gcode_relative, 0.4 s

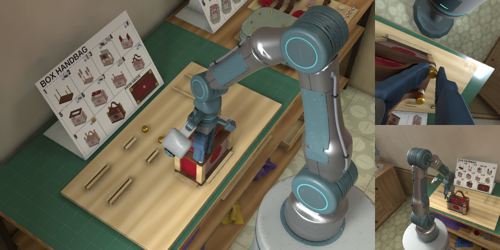R 370 86 166, -6 19 -98, -28 94 20, 20. Camera -260 774 1404, 45 -46 -76, -71 -70 0

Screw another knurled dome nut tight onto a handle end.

G91 G1 X8.5 Y-2.3 Z-0.2 A0.3 B0.1 C-48.2 S0.2
